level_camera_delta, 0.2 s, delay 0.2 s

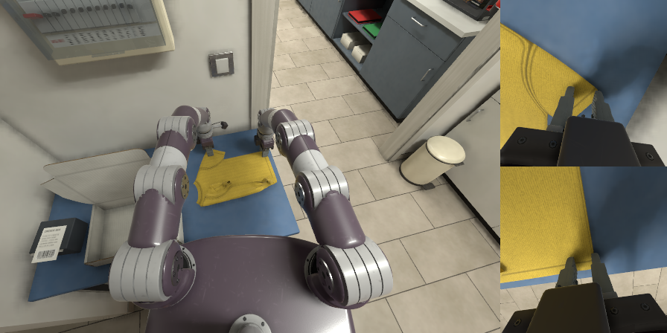R 64 811 585, -1 100 0, -26 -1 96, 25. L -189 810 592, 0 100 0, -26 0 97, 30. Base. Head 0 58. Camera 829, 0 85 53, 100 0 0

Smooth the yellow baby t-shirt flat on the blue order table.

R499504500 L500504501 B500500500
